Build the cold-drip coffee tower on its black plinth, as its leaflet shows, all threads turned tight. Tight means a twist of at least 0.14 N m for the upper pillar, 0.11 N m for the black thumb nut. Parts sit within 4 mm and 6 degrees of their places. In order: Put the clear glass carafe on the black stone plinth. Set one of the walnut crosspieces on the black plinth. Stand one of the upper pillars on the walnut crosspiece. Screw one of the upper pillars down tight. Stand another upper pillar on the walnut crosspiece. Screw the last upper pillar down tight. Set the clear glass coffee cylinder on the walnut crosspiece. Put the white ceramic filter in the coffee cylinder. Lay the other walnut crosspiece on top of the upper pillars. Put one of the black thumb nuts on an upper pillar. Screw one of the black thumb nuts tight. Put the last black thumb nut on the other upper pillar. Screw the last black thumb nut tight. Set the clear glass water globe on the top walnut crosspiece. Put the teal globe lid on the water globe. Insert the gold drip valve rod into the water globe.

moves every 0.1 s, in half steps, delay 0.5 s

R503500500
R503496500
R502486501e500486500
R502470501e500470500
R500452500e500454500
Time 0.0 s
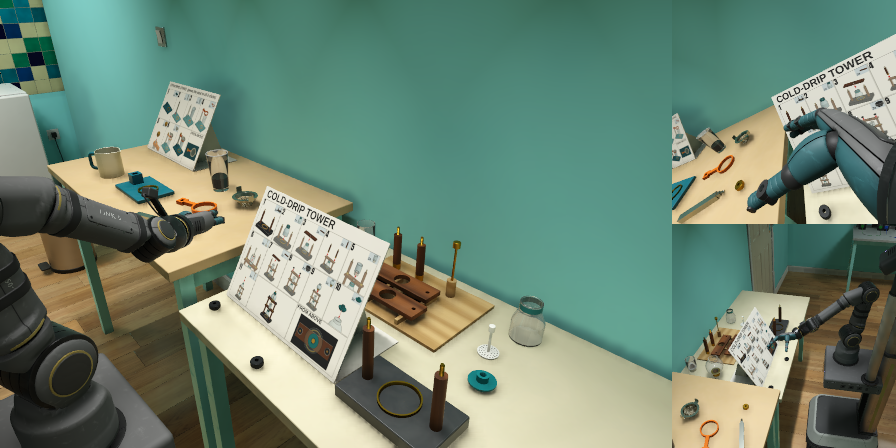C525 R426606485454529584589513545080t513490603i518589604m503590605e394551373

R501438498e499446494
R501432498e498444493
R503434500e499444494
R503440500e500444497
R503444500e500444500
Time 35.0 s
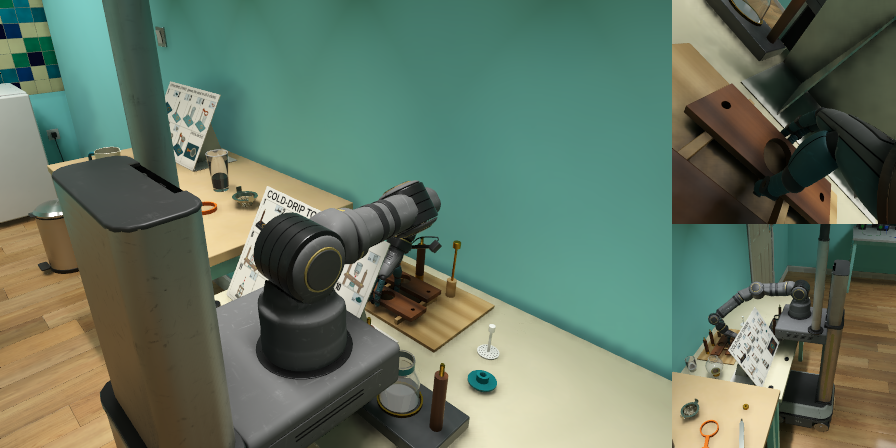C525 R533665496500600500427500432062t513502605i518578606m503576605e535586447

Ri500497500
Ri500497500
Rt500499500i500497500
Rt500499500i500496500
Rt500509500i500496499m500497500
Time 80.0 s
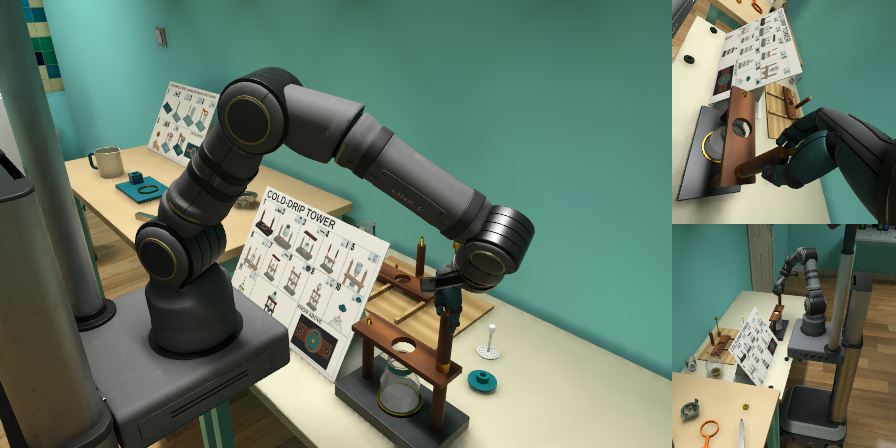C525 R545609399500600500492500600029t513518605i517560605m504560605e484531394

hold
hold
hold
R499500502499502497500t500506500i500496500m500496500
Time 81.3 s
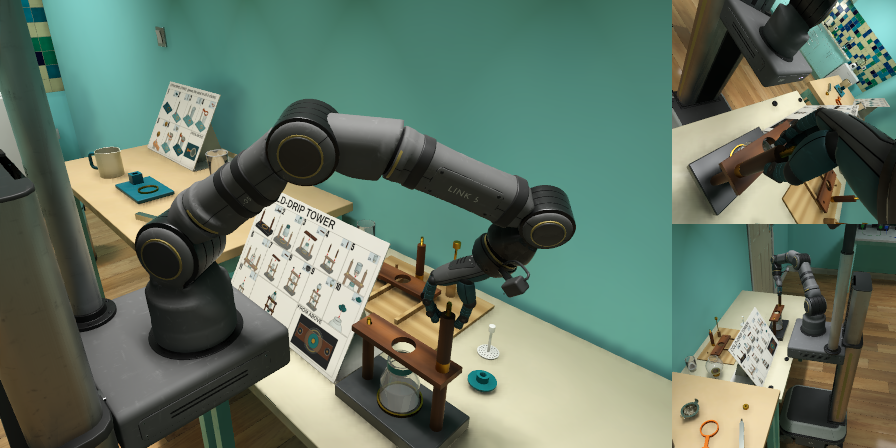C525 R545609399501600500414501551021t513522605i517556605m504555605e495540397

R498498503500628500500t503523491i498487495
R499498504502644501500t504520493i499489496m500498499
R501500503502648501500t504517494i500491497m500499499
R501500503503650499500t504514496i500493498
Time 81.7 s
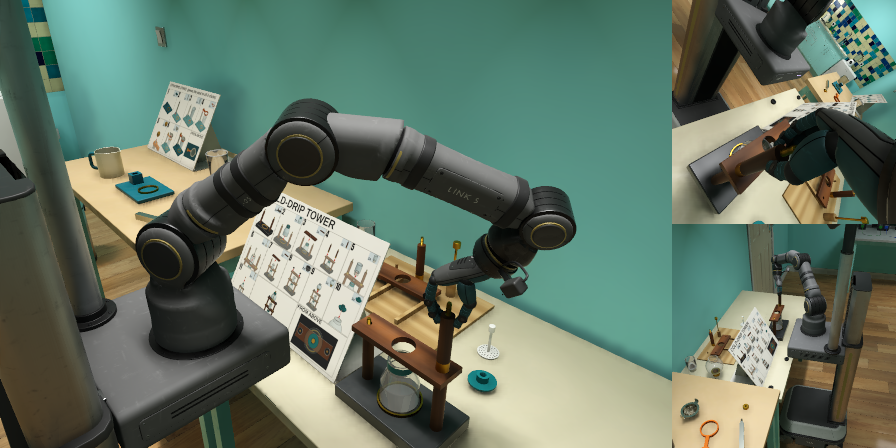C525 R545609399501600500416501554014t513525604i519553604m504552604e494539396

R501500503503650499500t504512496i499494498m501500500
R501500503501650498500t504512497
R501500503502650501500
R501500503502648501500t503515496i500492498m500499500
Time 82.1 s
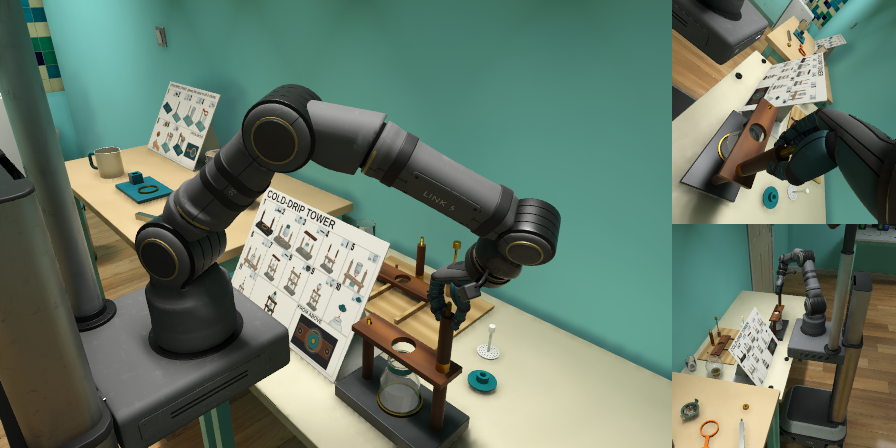C525 R545610399501600499461501592014t511525604i517553604m503551604e488533394

R499500502502632501500t504517495m500498500
R499500502500614500500
R499502502500600500500t504514495
R499502502498584499500t504512497i499493498
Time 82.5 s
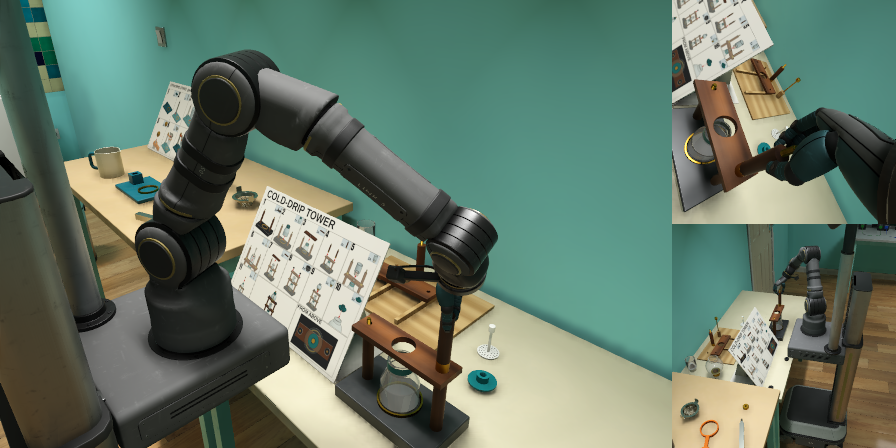C525 R545610399501600500542500591015t512525604i518553605m504552604e474523397

R501500503499568497500t504510497i499494498m500498499
R502500501499554497500i499493498
R502502504501546498500t504509498i499492498
R502500504501544498500t504510497i499491497m500497499
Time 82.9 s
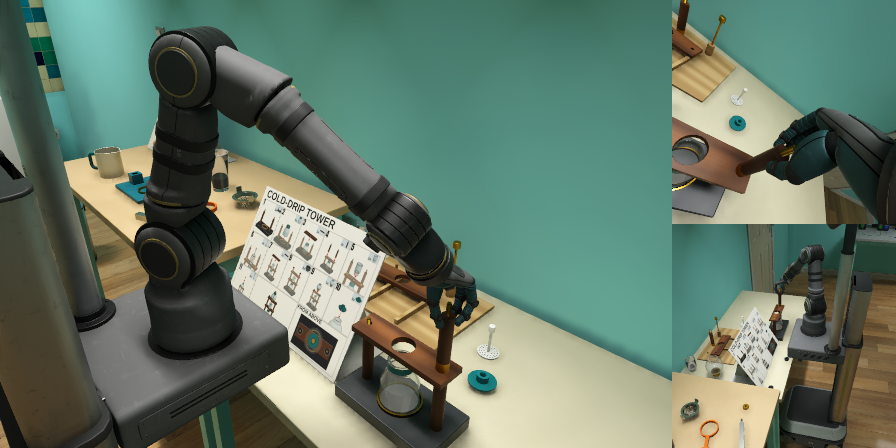C525 R545610399500600500593500537015t512526604i518554605m504553605e461518405

R502500504500542500500t503511497i499490497
R502500501500546500500
R502502501500562500500t503512496
R503500499498582499500
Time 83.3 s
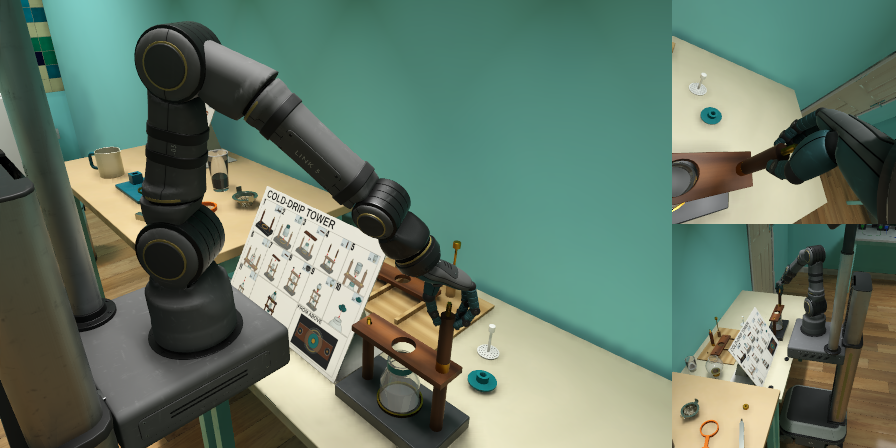C525 R545610399500600500600500496015t512526604i518555605m504554605e456517408

R503500499498600499500
R503500499498618499500m500496498
R501500498498634499500
R500500500498644499500t502513496m500497499
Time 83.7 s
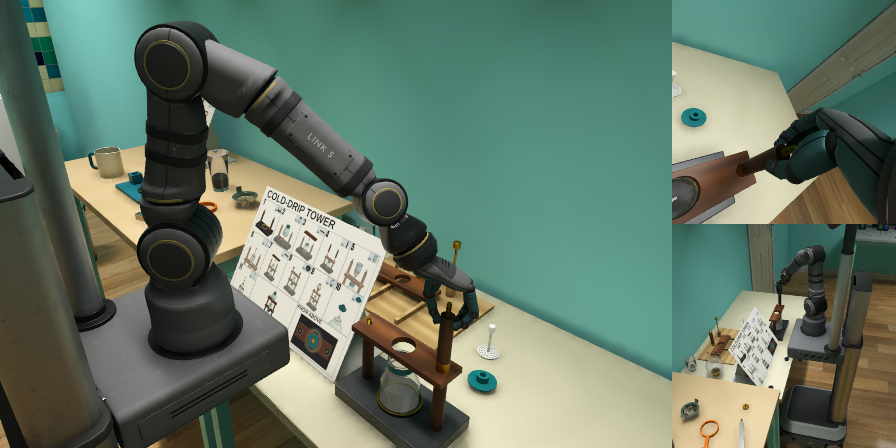C525 R545610399500600500596500472015t513526604i518554605m504554605e456517409

R500500500500648500500t502515495
R499502502499648502500t502516495i499490497e604552521
R499502502499648502500
R499502502501648503500
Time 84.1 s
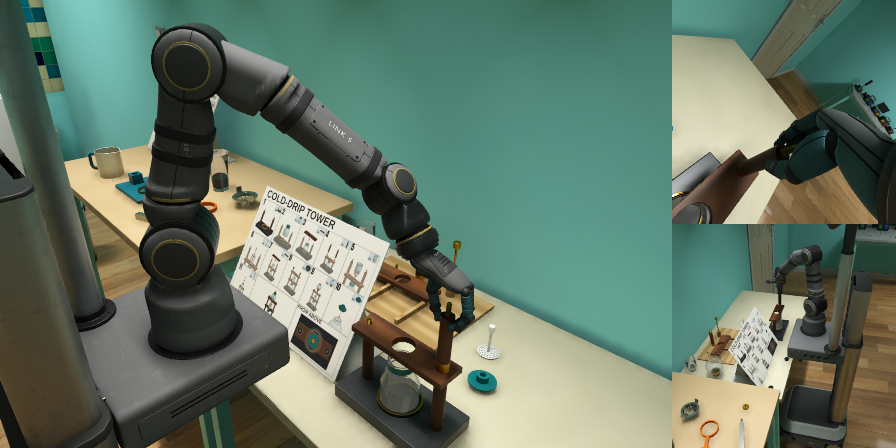C525 R545610399500600501576500435015t513526604i518554605m504553605e461518411

R497502501502648501500
R497502501502648501500t502514496i499491497
R499502502502638501500
R499502502502598501500
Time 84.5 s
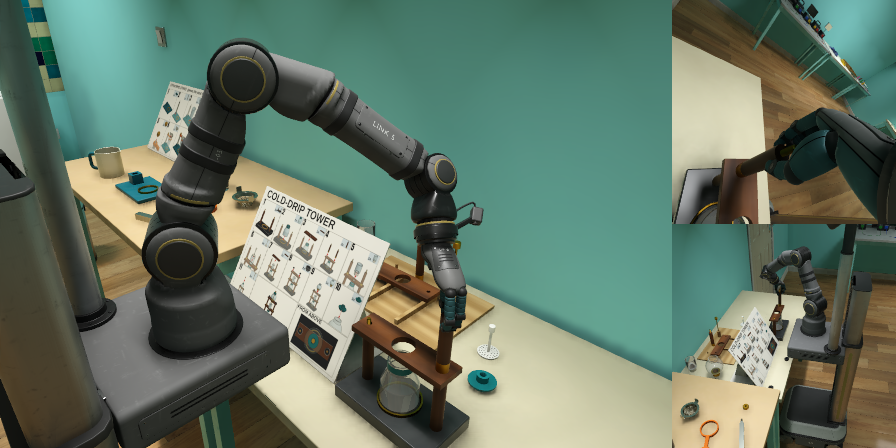C525 R545610399501600500496500400015t513525604i518554605m503552604e476523416

Rt501514496i500493498m500499500
Rt501513496
hold
Rm500499499
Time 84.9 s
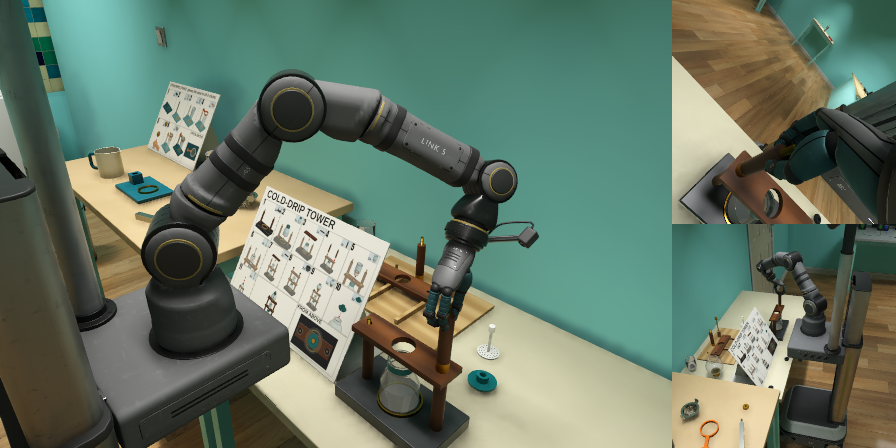C525 R545610399501600500423501436015t514525604i518553605m503552604e490534416

R500500500500500500500t500512497
hold
hold
R499500502
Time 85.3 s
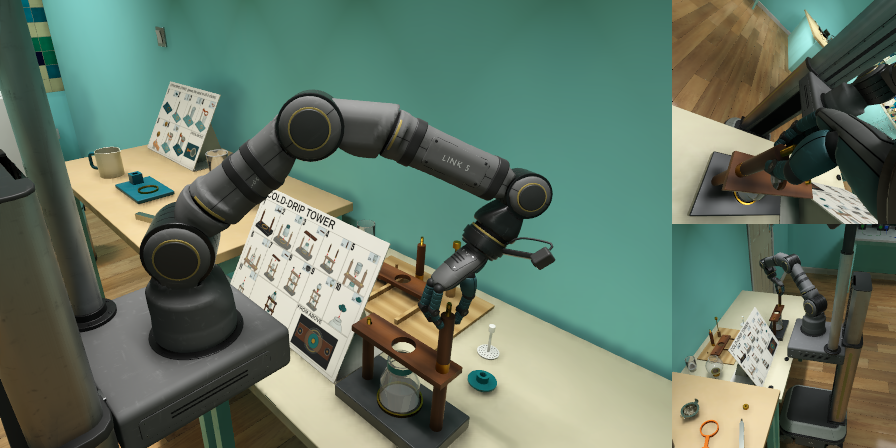C525 R545610399500600500404500473015t514525604i518553605m503552604e495539414

hold
R500500500500500500500
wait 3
R499500502501498498500t500508498i499496499m500499500
R496502502501496498500t500502500i500499500m500499500
R496502502503494499500t500499500i500501500m500501500
R499502502502486501500t500499500i500501500m500502500
R499500502500450500500t500499500i500502500m500503500
R500500500500408500500t500498500i500503500m500503500
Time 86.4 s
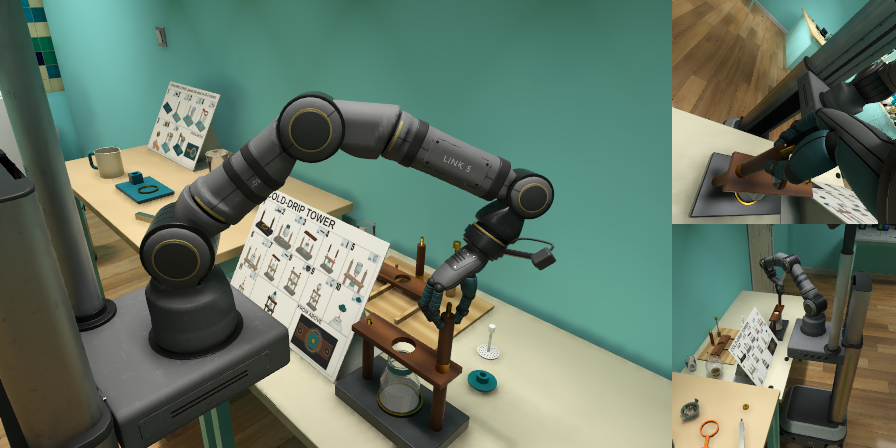C525 R545610399500600499403500475015t513525604i518553605m503552604e496539414

R499498502500376500500t500495499i500505500m500505500
R500498500500360500500m500505501
R500498500500356500500t500497500m500504501
R500498500500356500500
